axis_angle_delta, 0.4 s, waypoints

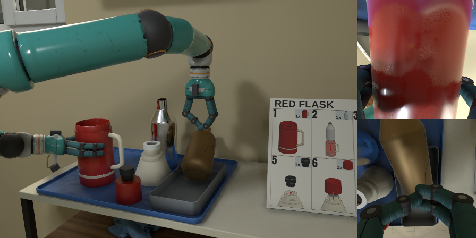R 552 -469 177, -1 1 -100, 0 -100 -1, 0, tips 0 0 134, 12 6 140, -12 5 139. L 451 -162 125, 72 -68 -14, 69 73 1, 104, tips 0 61 146, 12 -61 147, -12 -60 147. Base. Camera -357 -782 431, 90 38 -23, 38 -92 -3

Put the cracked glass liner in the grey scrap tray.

right position: 2.3 -0.1 -3.5; rotation: 0.25 -0.94 -0.25 0.6; gripper: 0.9; thumb: 0.0 -1.2 1.1; index: 0.0 0.5 0.7; middle: 0.0 0.7 0.7
left position: 0.1 0.1 -0.8; rotation: 0.77 0.61 0.18 0.7; gripper: 8.9; thumb: 0.0 -4.3 -0.3; index: 0.0 3.5 -0.1; middle: 0.0 3.6 -0.1
base: 0.0 0.0 0.0
